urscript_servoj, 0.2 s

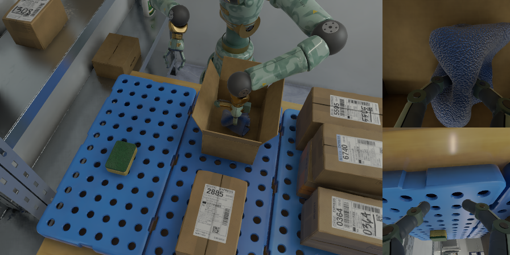R joints 58 15 -78 112 35 -80 -46, 353 97 93, 37 37 -86, -70 71 0, 30, tips 0 -21 97, 0 20 97. L joints 116 89 -130 104 84 -75 61, 303 409 98, -5 4 -100, -71 -70 0, 10, tips 0 25 97, 0 4 96. Torso joints 344. Camera 689 795 855, -28 -48 -83, -87 50 0
servoj([1.0065, 0.2680, -1.3630, 1.9559, 0.6029, -1.3970, -0.8100]) # right
rq_move(164) # right
set_thumb([0.000, -0.021, 0.097]) # right
set_index([0.000, 0.020, 0.097]) # right
servoj([2.0320, 1.5552, -2.2664, 1.8176, 1.4632, -1.3070, 1.0591]) # left
rq_move(223) # left
set_thumb([0.000, 0.025, 0.097]) # left
set_index([0.000, 0.004, 0.096]) # left
set_torso([0.344])

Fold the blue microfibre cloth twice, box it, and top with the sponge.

servoj([1.0143, 0.2670, -1.3573, 1.9657, 0.6098, -1.4094, -0.8072]) # right
servoj([1.9572, 1.4935, -2.2652, 1.7043, 1.4892, -1.2077, 1.0060]) # left
rq_move(255) # left
set_thumb([0.000, 0.019, 0.096]) # left
set_index([0.000, 0.009, 0.093]) # left
set_torso([0.340])
